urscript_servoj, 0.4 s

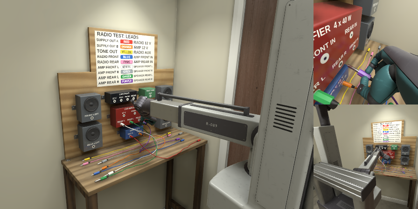R joints -15 89 162 -42 -69 111, 797 77 993, 46 9 -88, 21 -98 0, 0, tips 19 37 104, 19 58 104, 7 32 69, -8 28 63, -17 31 56. Torso joints 679. Base. Camera -273 644 1419, 83 -50 -24, -51 -86 2
servoj([-0.2579, 1.5452, 0.162, -0.7288, -1.2036, 1.9375])
rq_move(255)
set_thumb([0.019, 0.037, 0.104])
set_index([0.019, 0.058, 0.104])
set_middle([0.007, 0.032, 0.069])
set_ring([-0.008, 0.028, 0.063])
set_little([-0.017, 0.031, 0.056])
set_torso([0.679])
set_base([0.000, 0.000, 0.0000])

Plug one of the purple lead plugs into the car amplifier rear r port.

servoj([-0.2465, 1.5632, 0.168, -0.6850, -1.1979, 1.8110])
rq_move(254)
set_thumb([0.020, 0.050, 0.094])
set_index([0.022, 0.047, 0.096])
set_middle([0.007, 0.032, 0.070])
set_ring([-0.009, 0.028, 0.062])
set_little([-0.016, 0.031, 0.056])
set_base([0.000, 0.000, -0.0001])
